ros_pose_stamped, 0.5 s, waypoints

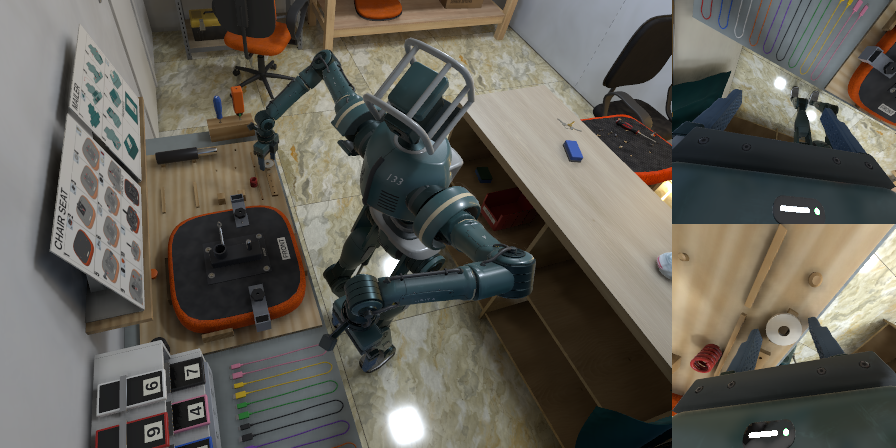R 219 -561 36, 0 0 -100, -87 -50 0, 66. L 449 366 385, 0 0 -100, 0 -100 0, 110. Base. Camera 732 640 1277, -37 -50 -78, -85 52 7
right_pose: {position: {x: 0.2190, y: -0.5606, z: 0.0357}, orientation: {x: 0.866, y: -0.499, z: 0.000, w: 0.000}}
right_gripper: {position: 0.0655}
left_pose: {position: {x: 0.4489, y: 0.3664, z: 0.3853}, orientation: {x: -1.000, y: 0.001, z: 0.000, w: 0.000}}
left_gripper: {position: 0.1100}
base: {forward: 0.0000, left: 0.0000, turn_left: 0.000}

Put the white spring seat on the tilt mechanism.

right_pose: {position: {x: 0.2190, y: -0.5606, z: 0.0358}, orientation: {x: 0.866, y: -0.499, z: 0.001, w: 0.000}}
right_gripper: {position: 0.0368}
base: {forward: -0.0001, left: 0.0000, turn_left: 0.000}
